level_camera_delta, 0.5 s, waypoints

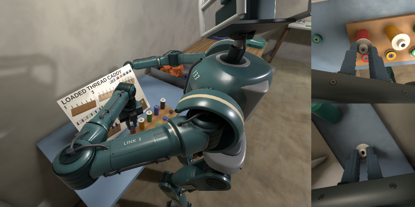R -253 631 799, -38 89 -24, -53 1 85, 13. L -111 545 447, 0 100 0, 84 0 54, 21. Base. Camera 656, 0 67 74, 100 0 0

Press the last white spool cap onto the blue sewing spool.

R607466508500499499487 L483478478501500500539 B500500500
